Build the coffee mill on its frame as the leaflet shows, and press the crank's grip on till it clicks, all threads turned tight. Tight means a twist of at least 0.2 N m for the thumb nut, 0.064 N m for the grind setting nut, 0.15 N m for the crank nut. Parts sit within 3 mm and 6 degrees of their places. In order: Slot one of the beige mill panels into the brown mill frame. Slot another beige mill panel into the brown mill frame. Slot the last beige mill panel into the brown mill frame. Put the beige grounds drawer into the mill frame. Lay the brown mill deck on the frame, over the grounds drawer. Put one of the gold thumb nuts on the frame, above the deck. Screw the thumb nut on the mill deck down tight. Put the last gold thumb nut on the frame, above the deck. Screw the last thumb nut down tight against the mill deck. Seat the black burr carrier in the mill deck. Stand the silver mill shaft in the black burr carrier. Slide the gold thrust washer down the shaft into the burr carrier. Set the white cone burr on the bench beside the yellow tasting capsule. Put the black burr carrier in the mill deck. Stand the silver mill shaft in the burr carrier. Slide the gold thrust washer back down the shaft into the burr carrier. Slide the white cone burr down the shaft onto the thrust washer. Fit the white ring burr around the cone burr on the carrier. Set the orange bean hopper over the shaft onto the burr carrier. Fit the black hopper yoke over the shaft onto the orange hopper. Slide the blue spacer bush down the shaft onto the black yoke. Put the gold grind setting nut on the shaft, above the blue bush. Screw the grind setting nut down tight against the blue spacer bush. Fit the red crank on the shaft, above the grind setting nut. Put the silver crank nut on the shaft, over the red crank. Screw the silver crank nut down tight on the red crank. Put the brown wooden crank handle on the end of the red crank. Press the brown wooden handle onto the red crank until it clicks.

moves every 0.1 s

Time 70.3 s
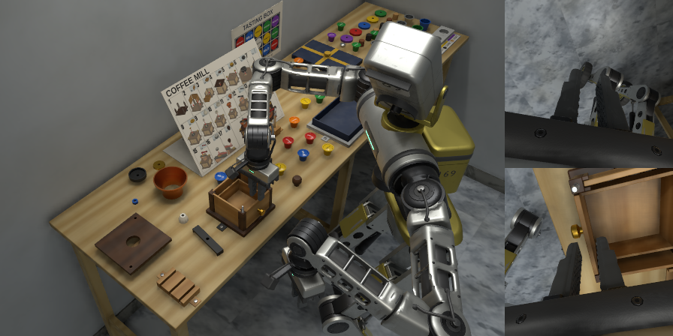C545 R500759484500600500424500565018e508707556 L520744392500600500467500594018e578712355

R500489500
hold
hold
hold
B500500497
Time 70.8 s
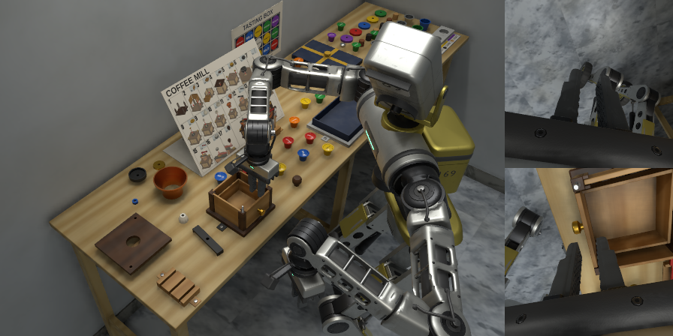C545 R500757484500600500424500565018e508706555 L520744392500600500467500594018e578712355

B501500487
B503500472
R500501501499501500500 L499500501 B504500458
B505500447
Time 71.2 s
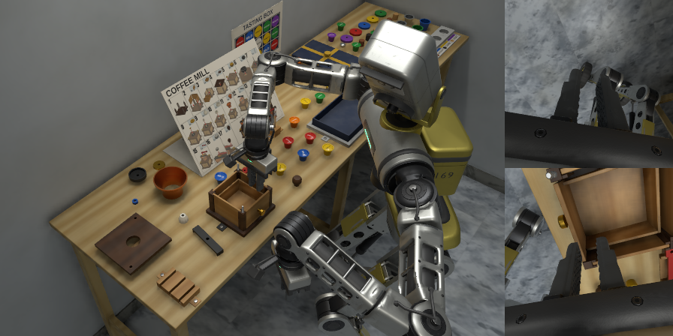C545 R499757492500600500429500571018e513706562 L512744398500600501474499597018e567712357

B506500438
B507499431
L499500501 B507499428
R500500501 B507499429
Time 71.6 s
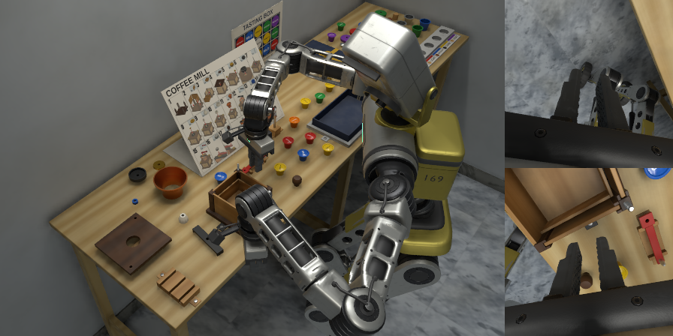C545 R499757512500600500445500584018e528706578 L494744418500600500494500600018e539712366

B507500432
B506500438
B505500447
L501500499 B504500459
